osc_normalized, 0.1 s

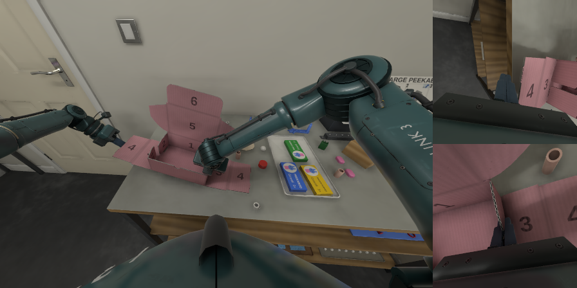R 476 23 23, 48 6 -87, -23 -96 -19, 2. L 570 394 38, 11 -52 -85, -31 -83 46, 0. Base. Head 0 43. Camera 111 -1 485, 73 0 -68, 0 -100 0

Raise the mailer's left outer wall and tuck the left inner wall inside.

[0.007, 0.003, -0.006, -0.083, 0.014, 0.000, 1.00, -0.003, -0.048, 0.026, -0.053, -0.015, 0.001, 0.27, 0.000, 0.000, 0.000, 0.000, 0.000]
